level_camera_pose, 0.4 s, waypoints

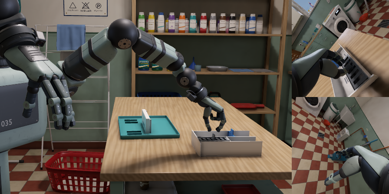R -159 137 540, 0 100 0, 84 0 -54, 81, tips 13 -10 103, 18 89 104, 3 90 105, -11 90 102. L 241 326 1147, 2 100 -3, -100 2 -3, 16, tips 13 -25 104, 20 -54 105, 5 -54 105, -8 -34 56. Base. Camera 419, 0 19 98, 100 -1 0
R460534385500600500584500446081t500500500i500500500m500500500r500500500 L560581537502600497400502497016t500500500i500500500m500500500r500500500 B500500500

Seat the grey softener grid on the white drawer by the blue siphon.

L563583533502600497400502497016t500501500
